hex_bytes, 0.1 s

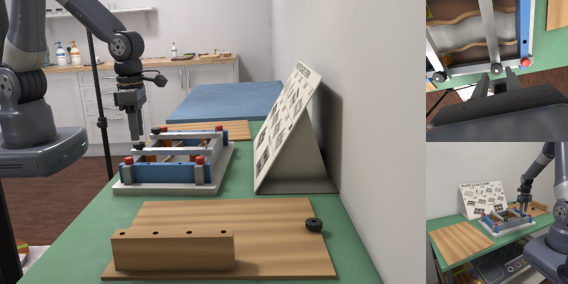R -216 252 980, -1 100 1, -3 1 -100, 39. Base. Camera 379, -2 28 96, 100 7 0

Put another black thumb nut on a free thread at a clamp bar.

7F67F77FE800800800A658027847F9
